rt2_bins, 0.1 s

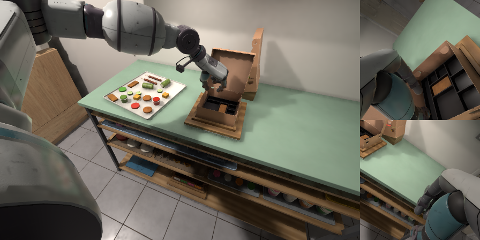R 521 -250 292, 1 0 -100, 93 38 1, 22, tips 21 36 153, 30 80 154, 6 79 154. L 765 381 140, 31 16 -94, -49 87 -1, 15, tips 21 -34 153, 23 -85 154, 8 -54 93. Base. Head 44 44. Camera 216 57 539, 52 50 -69, 69 -72 0

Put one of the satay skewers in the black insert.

0 128 128 128 128 128 128 207 128 128 128 128 128 128 128 128 128 125 146 126 127 130 141 229 128 128 128 128 128 128 128 128 128 128 128 128 128 128
